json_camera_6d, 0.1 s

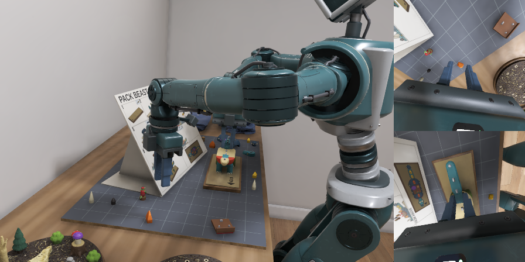R 102 45 1208, -7 96 28, 99 10 -11, 17. L -83 113 863, -6 96 28, 48 27 -84, 30. Base. Camera 461, 7 -96 -28
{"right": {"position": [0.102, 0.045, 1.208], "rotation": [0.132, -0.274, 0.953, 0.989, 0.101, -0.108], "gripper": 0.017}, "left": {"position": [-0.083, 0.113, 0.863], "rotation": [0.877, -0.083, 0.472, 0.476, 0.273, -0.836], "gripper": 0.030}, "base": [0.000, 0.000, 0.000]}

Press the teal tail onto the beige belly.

{"right": {"position": [0.102, 0.042, 1.207], "rotation": [0.132, -0.275, 0.952, 0.989, 0.101, -0.108], "gripper": 0.000}, "left": {"position": [-0.083, 0.112, 0.863], "rotation": [0.877, -0.083, 0.472, 0.476, 0.274, -0.836], "gripper": 0.030}, "base": [0.000, 0.000, 0.000]}
